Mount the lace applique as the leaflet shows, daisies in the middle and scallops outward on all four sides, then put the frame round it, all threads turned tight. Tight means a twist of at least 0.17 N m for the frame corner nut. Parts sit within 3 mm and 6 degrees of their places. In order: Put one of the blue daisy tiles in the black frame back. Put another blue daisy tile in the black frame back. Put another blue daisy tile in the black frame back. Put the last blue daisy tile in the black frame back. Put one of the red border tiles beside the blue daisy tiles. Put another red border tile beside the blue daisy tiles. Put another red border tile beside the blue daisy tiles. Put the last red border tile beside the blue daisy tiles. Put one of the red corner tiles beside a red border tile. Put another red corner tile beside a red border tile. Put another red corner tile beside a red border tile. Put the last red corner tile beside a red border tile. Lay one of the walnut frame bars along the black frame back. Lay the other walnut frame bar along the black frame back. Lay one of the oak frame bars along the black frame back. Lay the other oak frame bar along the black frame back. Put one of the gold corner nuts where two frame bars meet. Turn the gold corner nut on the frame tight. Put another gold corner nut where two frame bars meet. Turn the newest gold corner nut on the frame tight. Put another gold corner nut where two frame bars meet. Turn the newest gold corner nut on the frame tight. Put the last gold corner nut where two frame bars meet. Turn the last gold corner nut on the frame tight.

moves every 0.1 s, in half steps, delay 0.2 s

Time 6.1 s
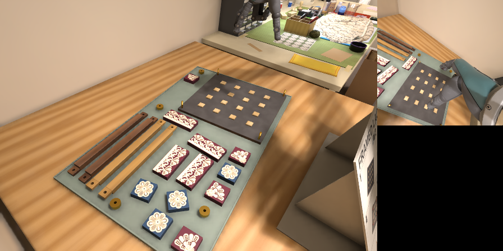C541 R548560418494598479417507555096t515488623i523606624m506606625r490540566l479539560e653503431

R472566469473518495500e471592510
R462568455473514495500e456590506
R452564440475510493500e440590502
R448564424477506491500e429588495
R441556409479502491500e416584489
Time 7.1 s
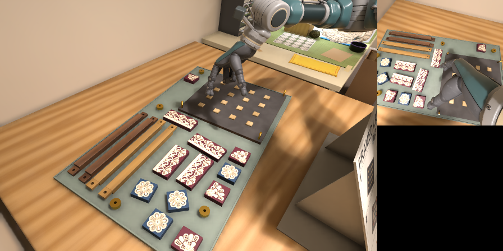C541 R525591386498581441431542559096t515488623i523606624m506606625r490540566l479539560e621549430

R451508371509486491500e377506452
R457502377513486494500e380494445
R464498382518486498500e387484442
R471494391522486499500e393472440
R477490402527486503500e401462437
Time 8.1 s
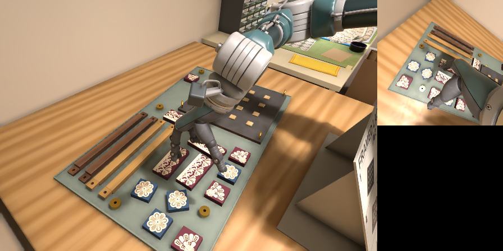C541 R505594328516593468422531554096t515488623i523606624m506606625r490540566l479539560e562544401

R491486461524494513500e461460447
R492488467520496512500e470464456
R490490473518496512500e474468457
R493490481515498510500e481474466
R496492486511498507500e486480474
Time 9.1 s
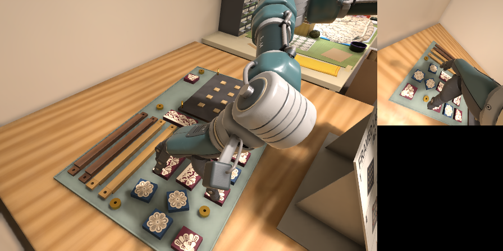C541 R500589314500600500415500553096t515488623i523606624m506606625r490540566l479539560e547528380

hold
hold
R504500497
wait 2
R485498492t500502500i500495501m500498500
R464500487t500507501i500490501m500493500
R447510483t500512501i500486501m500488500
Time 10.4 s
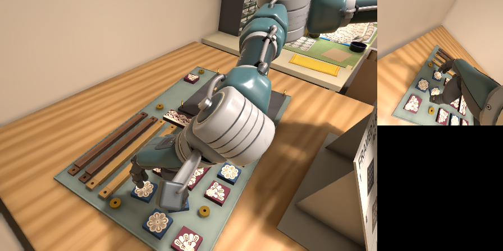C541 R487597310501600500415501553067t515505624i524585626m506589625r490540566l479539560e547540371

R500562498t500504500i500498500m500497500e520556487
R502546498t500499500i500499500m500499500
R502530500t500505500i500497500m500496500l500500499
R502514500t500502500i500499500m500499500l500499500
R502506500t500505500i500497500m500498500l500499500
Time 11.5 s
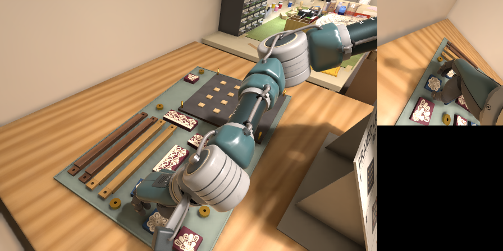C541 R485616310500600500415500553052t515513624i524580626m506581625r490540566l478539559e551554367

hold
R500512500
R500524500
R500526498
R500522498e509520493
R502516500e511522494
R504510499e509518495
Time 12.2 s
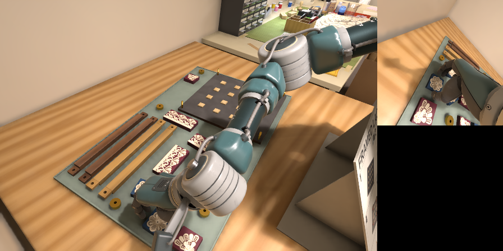C541 R485620310500600500415500553052t515513624i524580626m506581625r490540566l478539559e552557366

R502504500500500500500e504508497
Re502504498
hold
hold
Rt500503500i500497500m500497500
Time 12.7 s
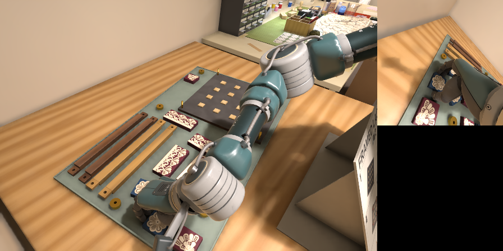C541 R485622310500600500415500553052t515513624i524580626m506581625r490540566l478539559e554560365

Rt500509500i500491500m500491500
Rt500502500i500499500m500499500
Rt500506499i500498499m500499499r500501499l501500499
Rt501511498i499497499m500497498r500500497l501500497
Rt501511498i499494499m500495499
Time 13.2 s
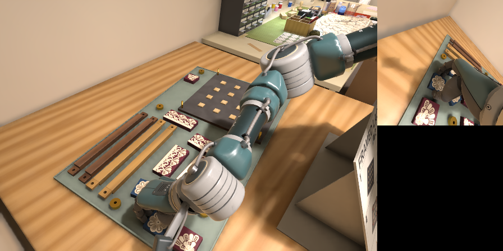C541 R485622310500600500415500553046t515517625i524577626m506578625r490540566l479539559e554560365

Rt501511498i499493499m500494499r500500497l501500497
Rr500500497
Rm500494499r500500497l500500498
Rr500500497l500500498
R502494500
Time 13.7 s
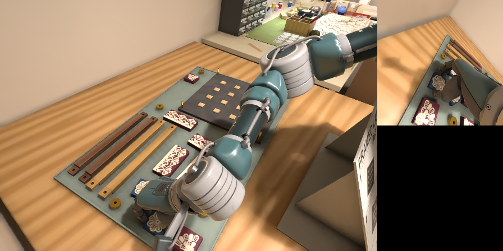C541 R485622310500600500415500553044t515518624i524577625m506577625r491540561l479540555e554560365

R502478498r500501497l500501498
R502458502
R512444517
R523440537r499501499l500501499
R541456565e515484581
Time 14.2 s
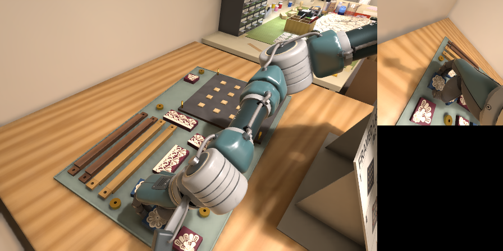C541 R485616311500600500415500553044t515518624i524577625m506577625r491541557l479540552e553558366

R554478590e532490601
R562494603r500502499l500501499e548496607
R564498602e558496605
R564500602e566494600
R564500602e571488595
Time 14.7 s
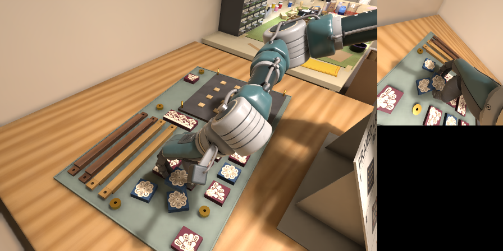C541 R498608332499600500415499553044t515518624i524577625m506577625r490542556l478542551e559555389

R562498601e579482590
R562500601e586480585
R562500603e593476580
R562500603e599470574
R562498603e603464565
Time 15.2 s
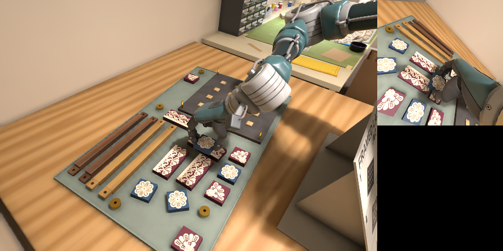C541 R516608363500600500415500553043t515518624i524576625m506577625r490543556l478542551e585550419

R564498600e608462556
R564500600e611458548
R562500603e614456537
R562498601e611452528
R559500597e605452518
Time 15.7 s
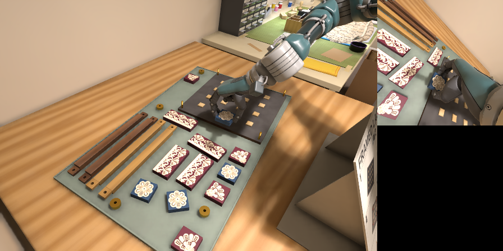C541 R533608391500600500415500553043t515518624i524576625m506577625r490543556l478542551e614540433

R554506586e590460508
R546514573e569466503
R531526550
R518532530
R510526511
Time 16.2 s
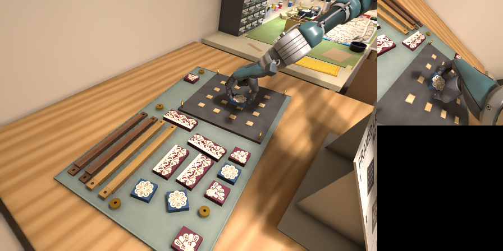C541 R545611412500600500415500552043t515518624i524576625m506577625r490543556l478542551e633531436

R504512503
hold
R502500498
Rt500511499i500494500
hold
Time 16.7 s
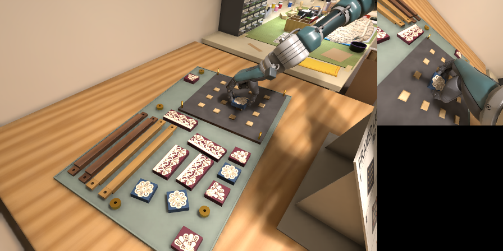C541 R547615415500600500415500552043t515518624i524576625m506577625r490543556l478542551e635531435

hold
hold
R500498498
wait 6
R501504494498502502500
R503510494496504503500
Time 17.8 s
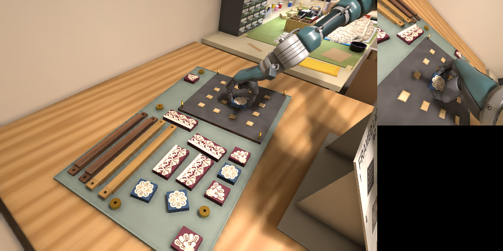C541 R546615415500600500415500553044t515518624i524576626m506577625r490543556l478542551e635531435

R503514496
R502514498
R500512498
R499508496
R501504496
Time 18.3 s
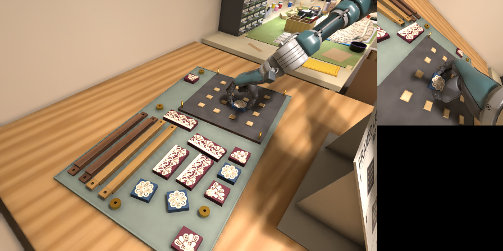C541 R547619414499600498416500554044t515518624i524576626m506577625r490543556l478542551e634532435

hold
hold
hold
Rt501506499i500497499m500497499
R500498498t499500500i500499500m500499500
Rt500499500i500501500m500501500
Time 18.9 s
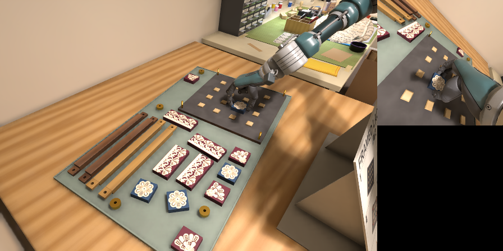C541 R547619414499600498416500554044t515518624i524576626m506577625r490543556l478542551e634532435

Rt500499500i500502500m500502500
Rt500498500i500503500m500503500
Rt500497500i500503500m500503500
Rr500499502l500499501
Rm500501500r500498504l500498503
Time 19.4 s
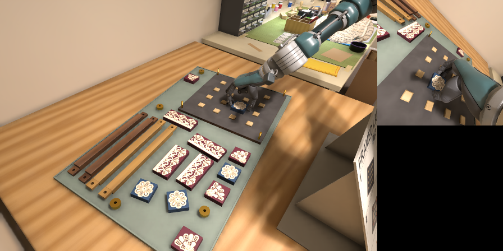C541 R547619414499600498416500554050t514514625i524580626m506580625r490543556l478542551e634532435

Rt501500500m500499500r500499503l501498506
R502496498m500499500r500499506l500499504
R502486498l500500502
R500470498r500499505l500500502
R494458485500504500500r500500502
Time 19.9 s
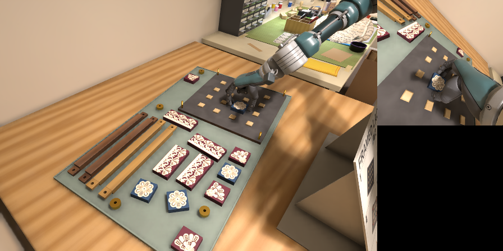C541 R547618414499600498416500554052t515513625i524580626m506580625r490541563l478540556e634532435

R481454462502510500500r500500502
R462464430502514500500l501500501
R447482406500520500500
R439496391500524500500l500500501e374558478
R438500385502528498500l500499501e360562462
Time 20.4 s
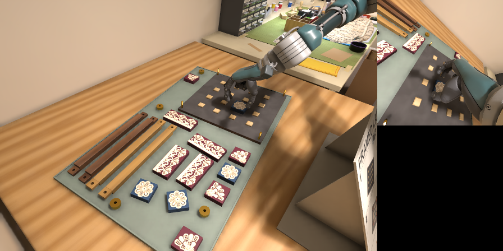C541 R539609401499600499422500562052t515513625i524580626m506580625r490540566l479540558e623537435

R438500385502532498500e357562444
R438500385500534500500e363562425
R438500385502534500500e369556410
R440500385502534500500e379550397
R438500385500534500500e392542387
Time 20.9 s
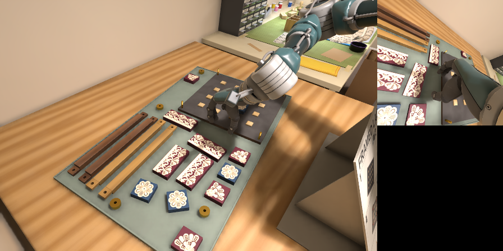C541 R522609371499600500443500582052t515513625i524580626m506580625r490540566l479539559e586553417

R438500385500532500500e401528380
R440498385500530498500e403498380
R441498387500528500500e404464382
R442500395500526500500e412444387
R447502406500520500500e435454392
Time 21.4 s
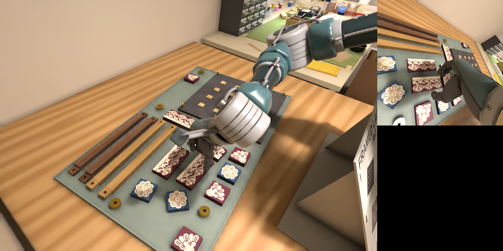C541 R506610341500600500470500595052t515513625i524580626m506580625r490540566l479539559e558556386

R460508427500516500500e463482406
R475522451500510502500
R486526474500506502500
R494518487
hold
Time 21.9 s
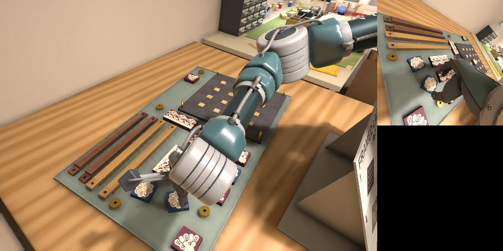C541 R496613324500600501483499599052t515513625i524580626m506580625r490540566l479539559e549551366

hold
R502500500
hold
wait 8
R499514504
R495530509
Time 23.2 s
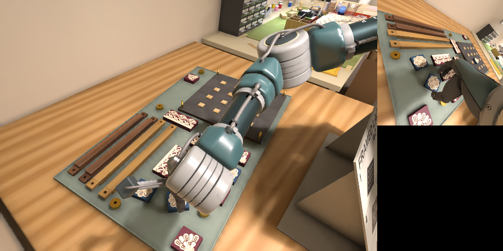C541 R496615323500600500484500599052t515513625i524580626m506580625r490540566l479539559e549552363

R497532506
R500524500
R502516498
R502510498
hold
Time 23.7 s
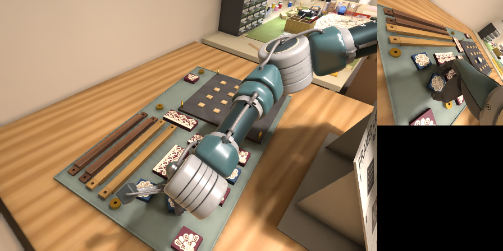C541 R495622324500600500484500599052t515513625i524580626m506580625r490540566l479539559e550555361

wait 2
Rt500506500i499494500m500495500
Rt500511500i499489500m500489500
Rt500504500i500498500m500498500
Rt500508499i500498499m500499499r500500497l500500498
Rt501513498i500497499m500497499l501500497
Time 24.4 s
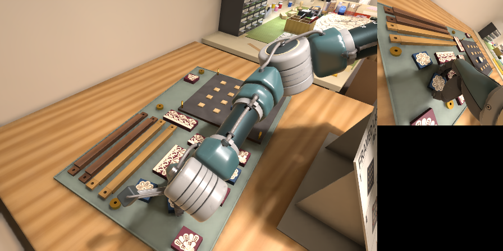C541 R495622324500600500484500599044t515516625i524575626m506575626r490540566l479539559e551555361

Rt501511498i499495499m500495499r500500497
Rt501512498i499493499m500493498r500500497l501501497
Rr500500497
Rr500500497l500501498
R502498500r500500497l500500498
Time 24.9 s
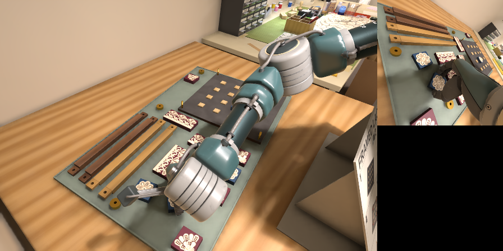C541 R495622324500600500484500599044t515518624i524577625m507577625r490540562l479539556e551555361

R502486500
R502464500r500501497l500501498
R508446511500498500500
R520436532500492500500e496464561
R536446562500486500500r499501499l500501499e502450594
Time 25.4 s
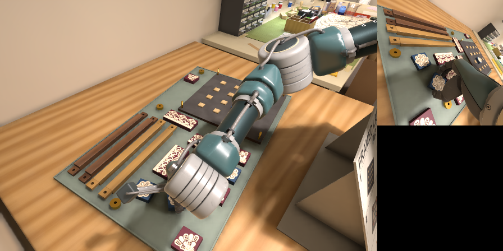C541 R495617325500600500483500599043t515518624i524576625m507576625r490541557l479541552e550553364

R554468590500482500500e522458620
R565488608500478498500e546474631
R570496614500476498500r500502499e562476631
R569498612500472500500e575474625
R567500610500470500500e586470618
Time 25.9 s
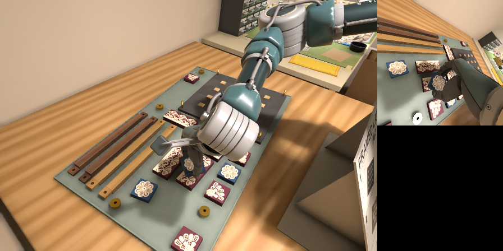C541 R507608346500600500468500595043t515518624i524576625m507576625r490542556l478542551e558543396

R567500610502470498500e597466610
R567500610502470498500
R567500610500470498500
R567498610500470500500
R567498610500470500500
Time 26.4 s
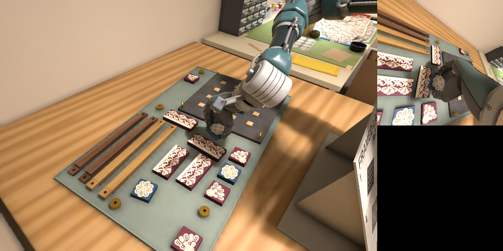C541 R525608377500600500443500582043t515518624i524576625m507576625r490543556l478542551e586535425

R567498612500470500500
R567498612500472500500
R567498610500476500500
R562502603500480500500
R557508591500482500500
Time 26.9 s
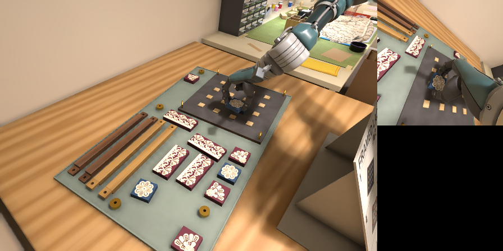C541 R543608407501600500423501564043t515518624i524576625m507576625r490543556l478542551e628526436

R543520569502486502500
R528532545502490502500
R515532522500494500500
R507520509
R504508501
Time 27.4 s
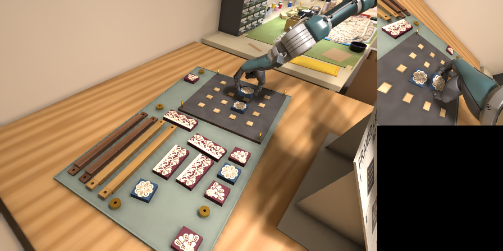C541 R554613426500600500415500553043t515518624i524576625m507576625r490543556l478542551e644523435

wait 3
R500498498
hold
R497498496
hold
R500498498
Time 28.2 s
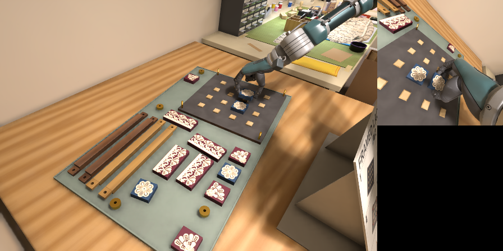C541 R555615427500600500415500553043t515518624i524576625m507576625r490543556l478542551e644523435

hold
hold
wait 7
R503508496
R503516496500498500500
R502516498
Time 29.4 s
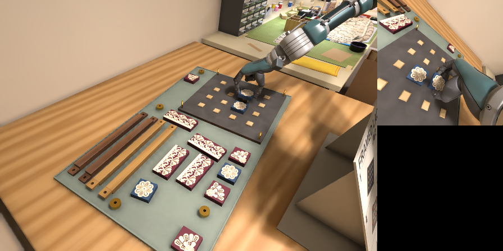C541 R554615427500600500415500553043t515518624i524576625m507576625r490543556l478542551e644523435

R502514498
R502512498
R500508498
R500504498
hold
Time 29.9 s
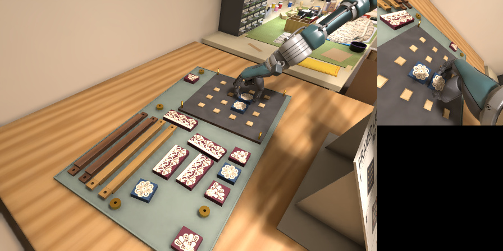C541 R555620427500600500414500552043t515518624i524576625m507576625r490543556l478542551e642524435

hold
Rt500509499i500495500m499495500
Rt500503500i500498500m500498500
R502498498t500499500i500501500m500501500
Rt500499500
Rt500499500i500502500m500502500
Rt500498500i500503500m500502500
Rt500498500m500502500
Rt500498500i500501500r500499502l500499501
Rr500496504l501497503
R500496498r500499505l500499504
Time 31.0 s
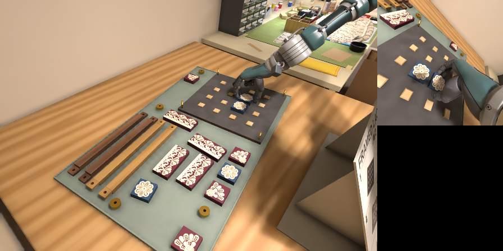C541 R555620427500600500414500552051t515514625i524580626m507580625r490543556l478542551e642524435

R500492498r500499503l500499503
R502480498r500501504l500501504
R499466494
R485454478r500501503
R468454458500498500500r500500502l500500501e476494505
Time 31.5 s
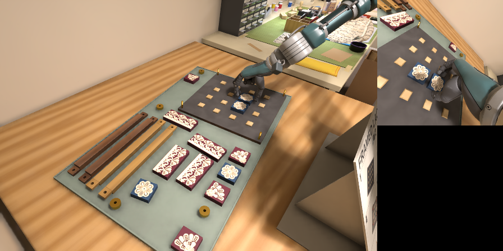C541 R554616427500600500415500552051t515514625i524580626m507580625r490541563l478540557e643523435

R447470432500496500500e443500510
R430488416r500499501e409510510
R423500405500496500500r500499501l501499501
R423500403502494500500
R424500401
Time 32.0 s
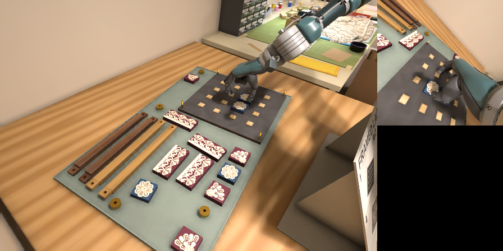C541 R540610409500600500413500550051t515514625i524580626m507580625r490541565l478540558e625525436

R424498401500496500500e382520477
R422498401500494500500l500500501e385518469
R421498404500494500500e390520460
R423500403500494500500e393516452
R425498403500494502500e400516445
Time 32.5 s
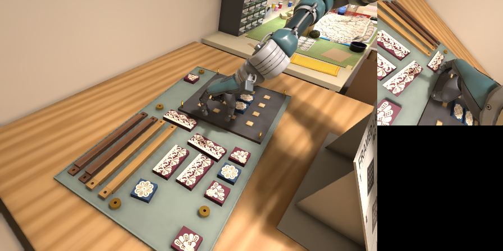C541 R519610383501600500411500545051t515514625i524580626m507580625r490540566l479539560e594531429

R423498403500494502500e405516438
R423500403500494500500e410516431
R423498403500494500500e415512424
R425498403500494502500e423512419
R425498405e430510416
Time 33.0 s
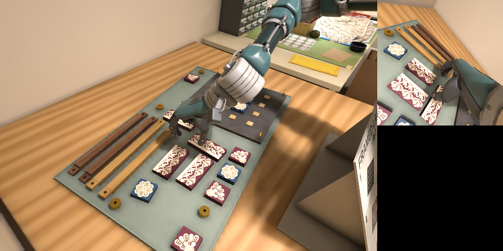C541 R498610358501600500409501540051t515514625i524580626m507580625r490540566l479539560e568535411

R427500409500496502500
R434502416
R446506426500498500500
R461518449498498500500
R476526469498498502500e487514461
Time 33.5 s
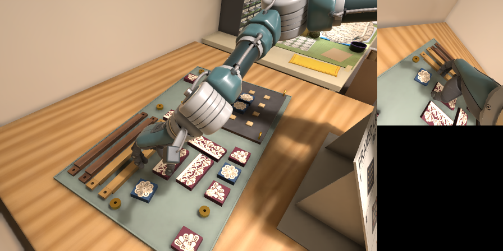C541 R479611334501600501407500538051t515514625i524580626m507580625r490540566l479539560e552539388

R490522485
R497510492
R499504496
hold
hold
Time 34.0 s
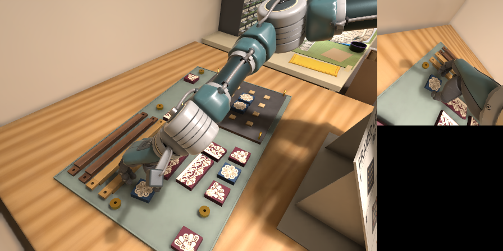C541 R476615330500600500407500537051t515514625i524580626m507580625r490540566l479539560e550541382

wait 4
R500514502
R499530504
R501532504
R502524500
R502514498
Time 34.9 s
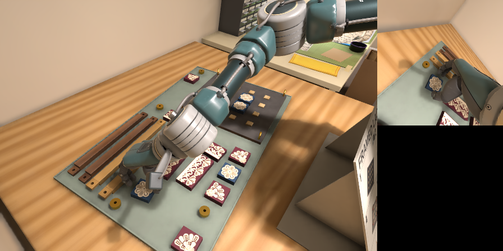C541 R475619331500600500407500537051t515514625i524580626m507580625r490540566l479539560e551544381

R502510498
hold
hold
hold
hold
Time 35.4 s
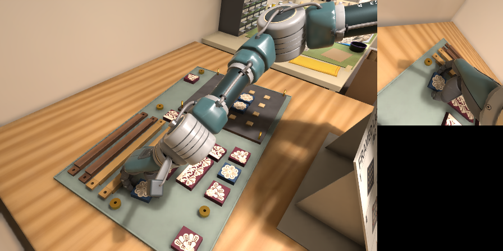C541 R475622331500600500407500537051t515514625i524580626m507580625r490540566l479539560e551545381

Rt500503500i500497500m500497500
Rt500509500i500491500m500492500
Rt500503500i500499500m500499500
Rt500506499i500498499m500498499r500500499l500500499
Rt501511498i499496499m500496499r500500497l501500497
Rt501511498i499494499m500494499
Rt501511498i499493499m499493498r500500497l501500497
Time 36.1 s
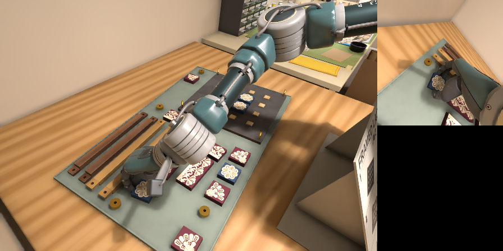C541 R475622331500600500407500537045t515517625i524577625m507577625r490540565l479539560e551545381

Rr500500497
Rl500500498
Rt500512498m500495499r500500497l500500498
R502494498
R502478498r500501497l500501498
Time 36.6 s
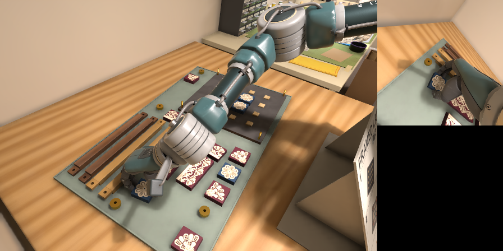C541 R475622331500600500407500537043t515517624i523576625m506576625r490540560l479540555e551545381

R502458500500498500500e496474513
R512442515500492500500e503460536
R525438533502484500500r499501499l500501498
R543454563502474500500
R558476587500466498500
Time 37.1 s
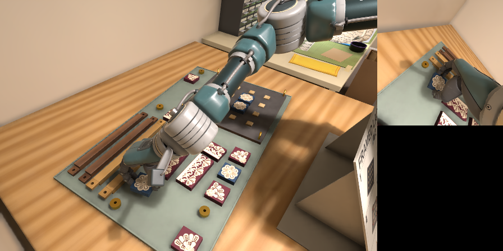C541 R477613333500600500406500533043t515518624i523576625m506576625r490541557l479541553e553538389

R566492600500462498500r500501499e578472613
R568498602500458500500e587466606
R568498600500454500500e593464595
R567498598500450500500e596460582
R565498596500450498500e587450565
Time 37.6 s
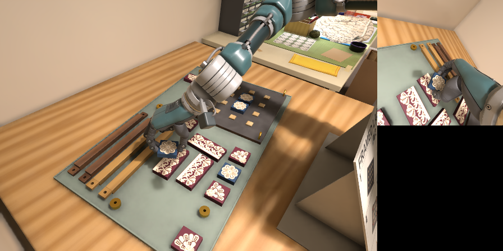C541 R493608358500600501400500499043t515518624i523576625m506576625r490542556l478541551e573529417

R563500595500452498500e575446549
R553498580500458500500e557448533
R543498567500466500500
R538498558500470500500e545490520
R540500559500468500500e566534524
